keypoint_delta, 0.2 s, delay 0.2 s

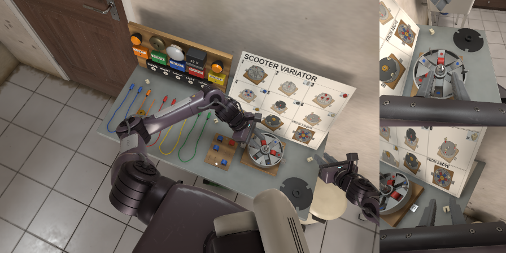R 475 976 313, -13 66 74, 98 0 18, 25. L 252 982 378, 66 70 -28, -40 0 -92, 33. Base. Camera 1093, -1 91 41, 100 1 0

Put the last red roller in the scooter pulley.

R500500500 L420537528503497498503497498 B500500500
